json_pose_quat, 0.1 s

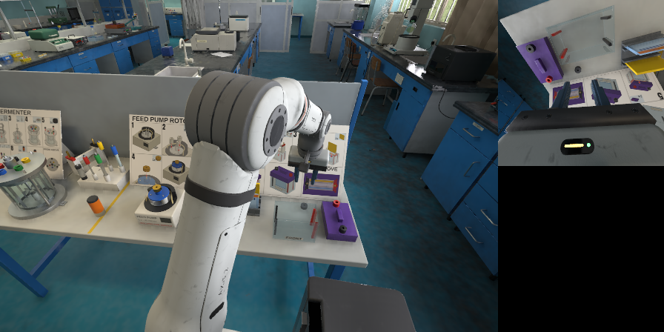R -141 -531 970, -4 -18 -98, 99 -11 -2, 40. Base. Head -80 37. Camera -62 64 1458, 14 -78 -60, -98 -17 0
{"arm": {"position": [-0.141, -0.531, 0.970], "rotation": [0.053, 0.740, 0.666, -0.075], "gripper": 0.040}, "base": [0.000, 0.000, 0.000], "head": [-1.397, 0.649]}

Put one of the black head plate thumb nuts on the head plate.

{"arm": {"position": [-0.158, -0.571, 0.957], "rotation": [0.014, 0.680, 0.732, -0.023]}, "base": [0.000, 0.000, -0.001]}
